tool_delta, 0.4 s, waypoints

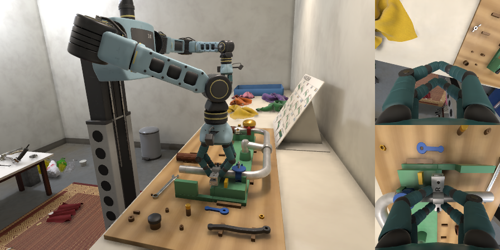R 63 287 578, -1 100 0, -96 -1 30, 15, tips 19 -15 130, 19 16 130, -19 14 130, -19 -12 130. L 208 159 1299, 0 100 0, -5 0 -100, 0, tips 19 7 127, 19 -2 125, -19 -4 126, -19 6 127. Base. Camera 364, -2 26 96, 100 6 0

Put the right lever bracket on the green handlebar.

R500500499499500500502t500498500i500502500m500502500r500498500 L500500500500500500505t500506503i500494503m500494502r500506502 B500500500
